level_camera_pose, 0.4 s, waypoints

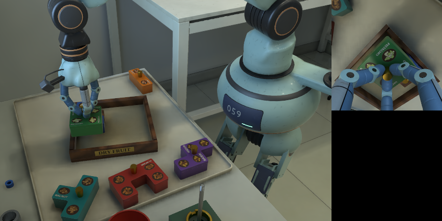R -202 496 684, 1 100 -1, -42 2 91, 10, tips 0 -12 146, 12 7 146, -11 7 146. Base. Camera 623, 0 59 81, 100 0 0
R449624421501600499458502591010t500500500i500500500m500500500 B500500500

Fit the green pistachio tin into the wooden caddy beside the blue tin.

R450629421501600499457502590000t500511494i486492491m515491491 B499501500
